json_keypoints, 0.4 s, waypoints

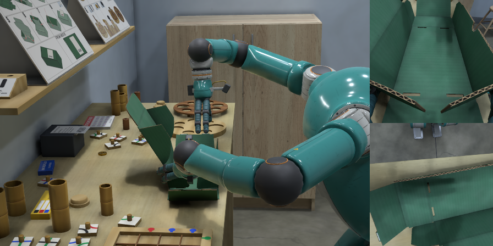R 452 -123 110, -6 14 -99, 7 99 13, 126, tips 0 -96 130, 12 96 133, -12 96 132. L 483 84 34, 4 -82 -57, -100 -4 -1, 126, tips 0 85 139, 12 -89 137, -12 -77 144. Base. Camera 367 1558 635, 8 -95 -29, -100 -8 -3
{"right": {"points": [460.1, -139.3, 228.3, 447.5, -195.2, 100.1, 457.2, -50.7, 119.4], "thumb": [0.0, -96.4, 130.1], "index": [11.5, 95.9, 132.6], "middle": [-11.5, 96.2, 132.5]}, "left": {"points": [478.6, 182.6, 101.5, 409.9, 81.2, 32.7, 555.9, 86.4, 34.3], "thumb": [0.0, 85.2, 139.1], "index": [11.5, -89.0, 137.0], "middle": [-11.5, -77.2, 144.1]}, "base": [0.0, 0.0, 0.000]}

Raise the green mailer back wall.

{"right": {"points": [459.6, -240.1, 223.1, 430.9, -270.8, 89.1, 474.8, -137.2, 128.7], "thumb": [0.0, -96.7, 129.9], "index": [11.5, 96.4, 132.2], "middle": [-11.5, 96.3, 132.3]}, "left": {"points": [478.5, 182.8, 101.3, 409.8, 81.4, 32.4, 555.8, 86.6, 34.0], "thumb": [0.0, 74.0, 144.7], "index": [11.5, -78.7, 142.1], "middle": [-11.5, -63.4, 149.0]}, "base": [-0.1, 0.1, 0.000]}
